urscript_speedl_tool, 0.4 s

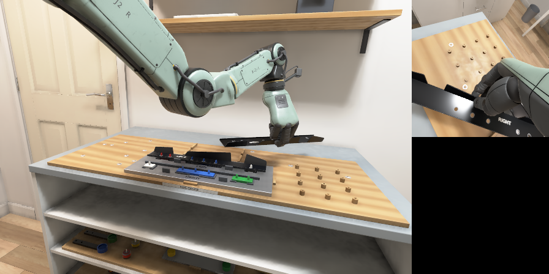R 251 208 738, 5 89 45, 20 43 -88, 0, tips 19 48 148, 31 62 150, 7 64 149, -14 51 67. Base. Camera 312, 1 27 96, 100 -3 0

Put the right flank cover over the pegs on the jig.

speedl(in_tool([-0.076, 0.004, -0.013, 0.04, -0.31, -0.65]), a=5)
rq_move(255)
set_thumb([0.000, 0.000, 0.000])
set_index([0.000, 0.000, 0.000])
set_middle([0.000, 0.000, 0.000])
set_ring([0.000, 0.000, 0.000])
set_base([0.000, 0.000, 0.000])
